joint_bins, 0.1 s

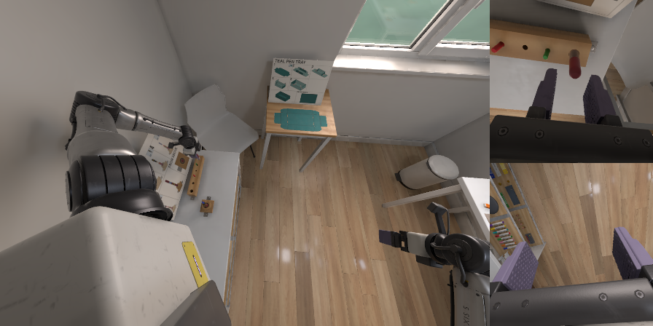R joints 59 32 -59 84 -115 90 -9, 606 -191 397, 9 15 -98, 78 -63 -2, 94. L joints -43 70 -9 93 62 -40 -27, 167 581 133, -1 1 -100, 60 80 0, 36. Torso joints 708. Base. Head 60 65. Camera 190 53 955, 21 36 -91, 87 -50 0

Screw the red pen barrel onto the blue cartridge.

128 128 128 128 128 128 128 255 129 128 128 127 129 127 127 105 128 128 128 128 128 128
